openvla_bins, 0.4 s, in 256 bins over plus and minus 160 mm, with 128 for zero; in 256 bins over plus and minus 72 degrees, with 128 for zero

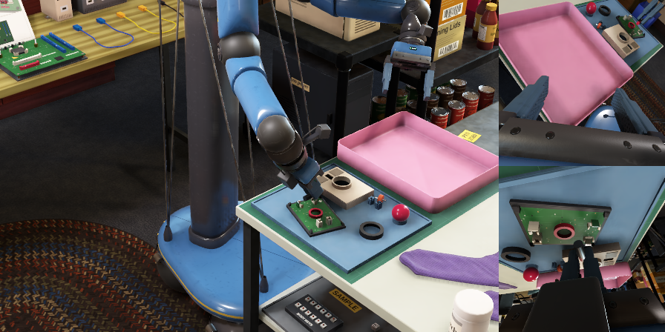R 141 53 1802, 40 53 75, -66 -41 63, 11. L 395 -189 2050, -17 94 -30, -99 -17 2, 94. Base. Camera 1093, 0 -84 -55

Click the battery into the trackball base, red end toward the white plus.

124 126 135 128 142 138 1 128 128 128 128 128 128 255 128 128 128
